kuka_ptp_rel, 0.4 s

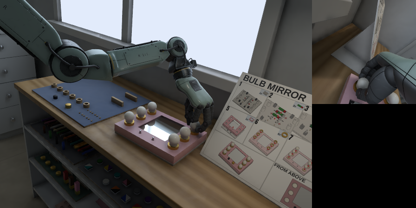R joints 19 36 64 -36 -90 74, 664 -326 72, 1 0 -100, -11 -99 0, 26, tips 20 32 148, 31 77 150, 8 78 150, -13 52 67. Torso joints 616. Base. Camera -21 -716 498, 69 58 -43, 67 -73 9

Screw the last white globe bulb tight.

PTP_REL {A1 -0.58, A2 9.60, A3 -17.97, A4 -0.17, A5 -6.40, A6 22.57}
GRIP(10.7)
SET_thumb({thumb_x -0.2, thumb_y -3.6, thumb_z 1.3})
SET_index({index_x 0.1, index_y 1.4, index_z 0.4})
SET_middle({middle_x 0.2, middle_y 1.2, middle_z 0.6})
